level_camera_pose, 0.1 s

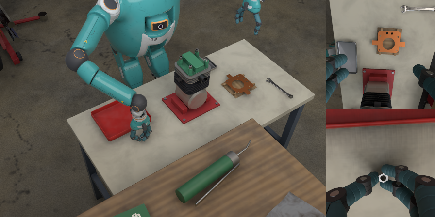R -106 1354 1021, 0 100 0, 84 0 54, 0, tips 0 -9 145, 12 9 146, -12 6 146. L 381 1036 1419, 0 100 -1, 55 0 -83, 95, tips 0 56 145, 12 -56 147, -12 -56 147. Base. Camera 1374, 0 75 66, 100 1 0
R473838505500600500584500554000t500500500i500500500m500500500 L595759605500600499555500417095t500500500i500500500m500500500 B500500500

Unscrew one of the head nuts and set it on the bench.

R473839505t500511495i500490496m500493497 Lt500501500
